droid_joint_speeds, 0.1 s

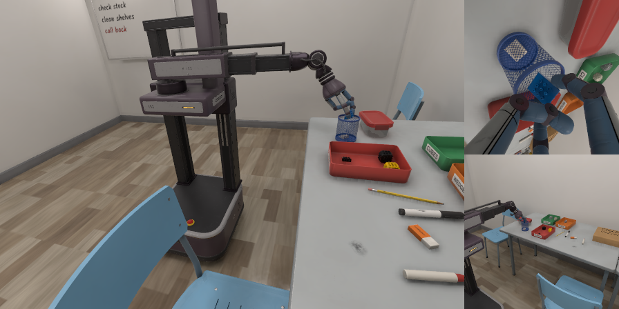R joints -95 92 120 -17 -58 29, 47 784 110, 20 54 -82, 28 77 58, 33, tips 0 28 103, 20 12 148, -20 9 148. Torso joints 581. Camera 1057 650 455, -83 -31 -47, -31 95 -8

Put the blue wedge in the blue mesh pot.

[0.01, 0.003, 0.003, 0.01, -0.04, -0.03, 0.87, 0.000, 0.000, 0.000, 0.000, 0.000, 0.000, 0.000, 0.000, 0.000, 0.000]
